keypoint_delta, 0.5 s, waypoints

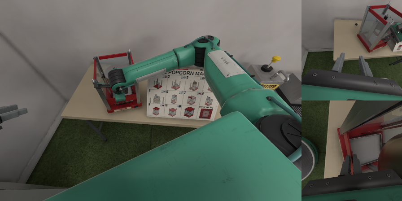R -181 545 418, -22 94 28, -24 -33 91, 8. L -506 389 239, 26 58 78, 95 0 -32, 40. Base. Head -24 54. Camera 678, 0 81 59, 100 0 0

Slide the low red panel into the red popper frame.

R500544500499498505501500497 L500500500501500500501500500 B500500500
